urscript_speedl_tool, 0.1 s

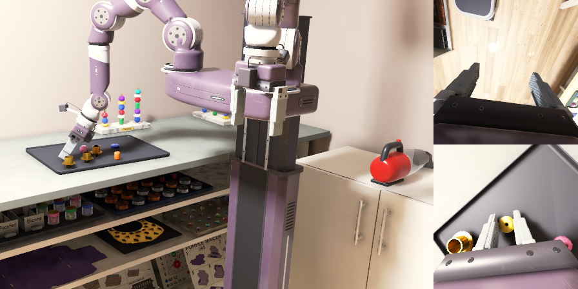R -486 511 1642, -53 85 -7, -13 0 99, 30. L 92 226 997, 0 100 0, 69 0 -73, 94. Base. Camera 534, 1 26 96, 100 -5 0

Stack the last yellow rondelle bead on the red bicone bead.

speedl(in_tool([0.008, 0.004, -0.020, 0.00, 0.00, 0.00]), a=5) # right
rq_move(197) # right
speedl(in_tool([0.000, 0.000, 0.000, 0.00, 0.00, 0.00]), a=5) # left
rq_move(0) # left
set_base([0.000, 0.000, 0.00])
